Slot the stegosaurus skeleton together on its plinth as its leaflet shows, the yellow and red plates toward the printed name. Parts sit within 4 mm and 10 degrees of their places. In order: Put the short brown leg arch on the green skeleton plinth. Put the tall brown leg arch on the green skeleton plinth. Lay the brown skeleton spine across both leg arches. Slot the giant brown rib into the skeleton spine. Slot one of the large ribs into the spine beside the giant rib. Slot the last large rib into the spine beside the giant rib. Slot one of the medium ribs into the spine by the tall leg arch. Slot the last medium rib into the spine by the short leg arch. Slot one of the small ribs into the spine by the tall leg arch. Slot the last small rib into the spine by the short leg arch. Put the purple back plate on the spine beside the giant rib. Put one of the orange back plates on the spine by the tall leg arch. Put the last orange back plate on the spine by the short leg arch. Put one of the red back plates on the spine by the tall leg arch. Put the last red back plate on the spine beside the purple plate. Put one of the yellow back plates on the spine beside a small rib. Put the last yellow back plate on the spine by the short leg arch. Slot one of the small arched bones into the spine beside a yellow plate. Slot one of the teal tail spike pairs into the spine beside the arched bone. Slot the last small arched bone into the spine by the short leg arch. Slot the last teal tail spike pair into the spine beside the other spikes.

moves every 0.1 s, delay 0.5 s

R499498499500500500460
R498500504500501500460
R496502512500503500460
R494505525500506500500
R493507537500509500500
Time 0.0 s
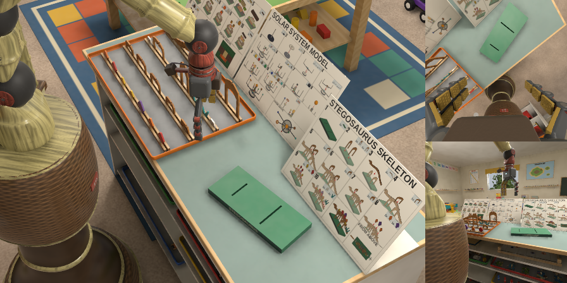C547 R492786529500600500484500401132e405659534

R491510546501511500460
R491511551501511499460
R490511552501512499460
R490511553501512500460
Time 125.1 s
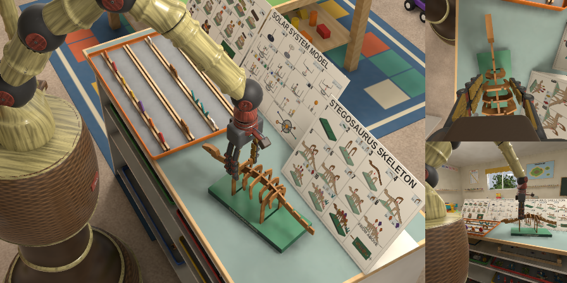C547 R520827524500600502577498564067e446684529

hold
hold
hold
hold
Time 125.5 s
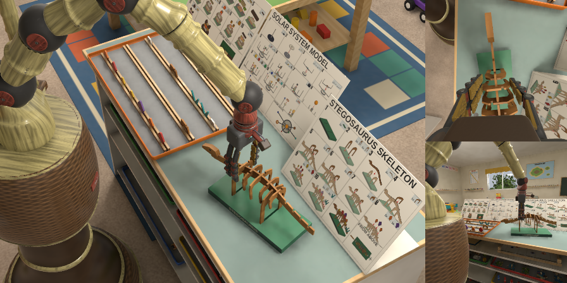C547 R520828524500600502577499564067e446685529

hold
R499501500
R499503500
R499503499
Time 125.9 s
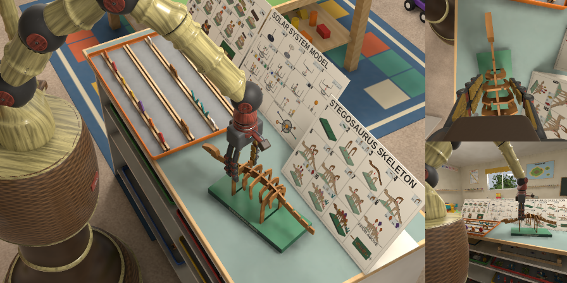C547 R520828524500600502577499564067e446685529

R499501499500500500512
hold
hold
hold
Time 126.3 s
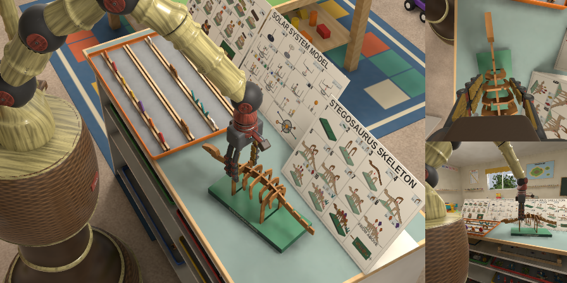C547 R520829524500600502577499564067e447685529

hold
hold
hold
hold
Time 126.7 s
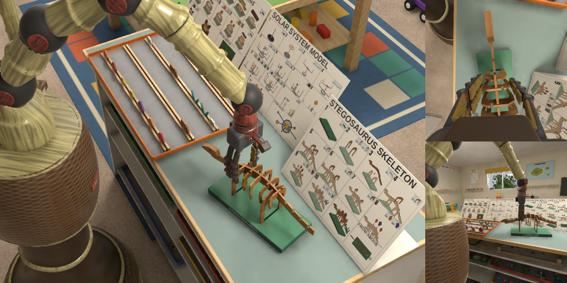C547 R520830524500600502577499564068e447686529

hold
hold
R499490499
R499480499
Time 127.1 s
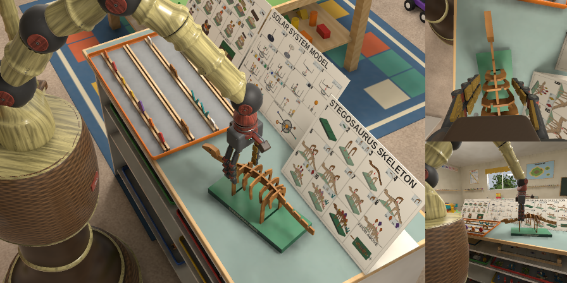C547 R520830524500600502577499564079e447686529

R499470500501501500500
R497466502501502500492
R495473505500504500500
R492484509500507500500
R489496515500512501500
R487502519500516501500
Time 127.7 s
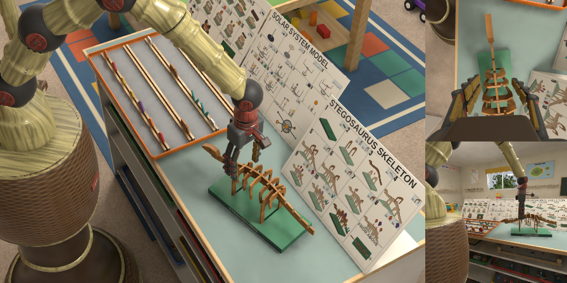C547 R520823524500600503577498563079e444682529

R484506522499518500500
R483506524500519500500
R482506524500520500500
R483506523500519500500
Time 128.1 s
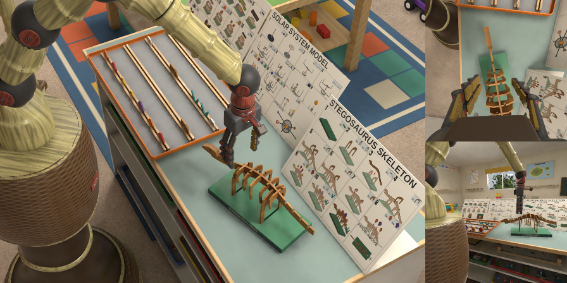C547 R518816528500600503584498554078e439677532

R483506523500519500500
R483506523500519500500
R483506524500519500500
R483506523500519500500
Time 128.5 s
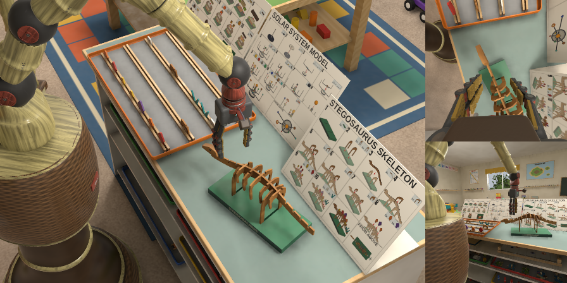C547 R511819538501600502596499529071e437676537

R483507523501519501500
R483507523501519501500
R483506523500519500500
R483506524500519500500
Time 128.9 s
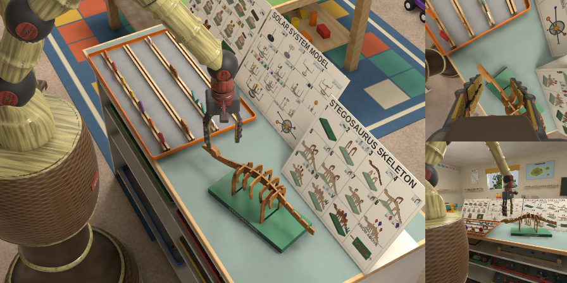C547 R504822548501600501600499501071e435674542

R483507524500519500500
R483507523501519501500
R483507523501519500500
R483506524500519500500
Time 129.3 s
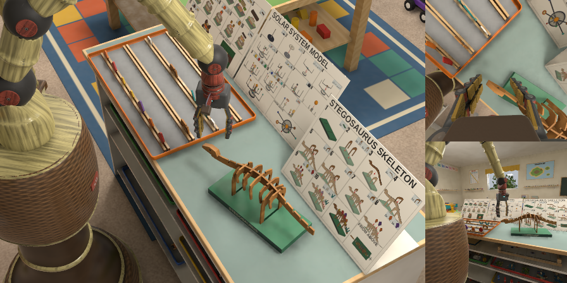C547 R497826560501600500595499470071e433674548

R482507524500519501500
R483507523501519500500
R483507523501519500500
R483506523501519500500
